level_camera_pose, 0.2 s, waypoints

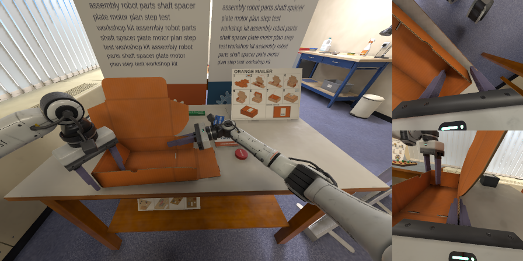R -112 384 429, -97 24 -9, -10 0 100, 2. L -296 389 268, -1 100 2, -55 2 -84, 77. Base. Head -15 36. Camera 1226, 0 59 81, 100 0 0
R472596357403524491490500600002 L426597317499600502445502416077 B500500500 E500500

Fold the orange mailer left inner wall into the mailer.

R472597357404524489489500599000 L423598319498599511436507423066
